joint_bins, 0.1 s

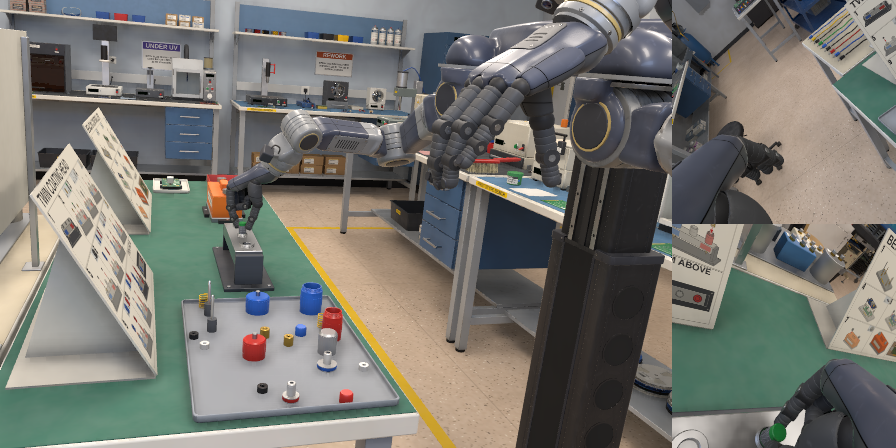R joints 79 64 -91 105 33 -77 62, 476 -391 964, 0 1 -100, 82 -58 0, 3, tips 15 34 125, 16 61 126, 6 44 67, -10 42 59, -22 40 54. L joints 94 89 -45 112 94 -97 18, 361 380 1226, 0 0 -100, -100 0 0, 96, tips 15 12 123, 21 -106 124, 4 -106 125, -13 -107 122, -28 -104 102. Torso joints 641. Base. Camera 664 867 1314, -29 -92 -26, -96 28 8

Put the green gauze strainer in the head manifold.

128 128 128 128 128 128 128 0 128 128 128 128 128 128 128 128 128 128 128 128 128 128 128 128 128 128 128 128 128 128 255 128 128 128 128 128 128 128 128 128 128 128 128 128 128 128 128 128 128 128
